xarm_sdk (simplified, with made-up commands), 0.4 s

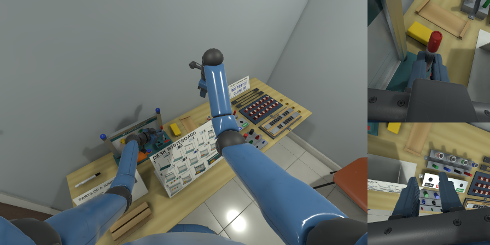R 717 -107 435, 29 0 -96, 84 -48 26, 33. L 671 143 143, 64 -53 -56, -64 -77 0, 13. Base. Head 0 52. Camera 105 0 958, 62 0 -78, 0 -100 0
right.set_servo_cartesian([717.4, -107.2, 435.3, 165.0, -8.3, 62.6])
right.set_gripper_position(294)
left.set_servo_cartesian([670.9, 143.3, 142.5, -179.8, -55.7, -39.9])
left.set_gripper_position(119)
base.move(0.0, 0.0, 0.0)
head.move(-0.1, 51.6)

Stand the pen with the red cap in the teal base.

right.set_servo_cartesian([718.3, -107.0, 434.8, 165.0, -8.2, 62.6])
left.set_servo_cartesian([664.9, 136.9, 140.1, -179.6, -55.4, -40.1])
left.set_gripper_position(84)
head.move(0.0, 51.7)
